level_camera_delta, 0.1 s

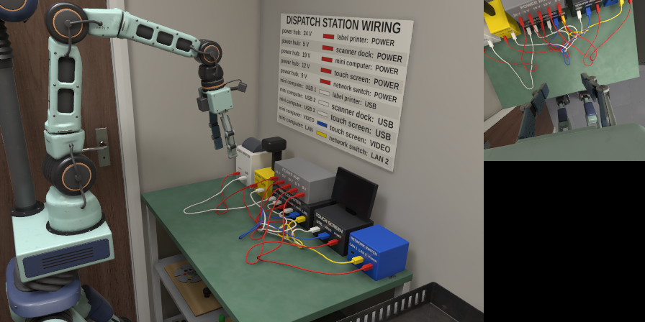R -47 410 1215, 16 98 8, 47 0 -88, 80. Base. Camera 730, 0 35 94, 100 -1 0

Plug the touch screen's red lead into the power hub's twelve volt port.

R495498498499500501500 B500500500
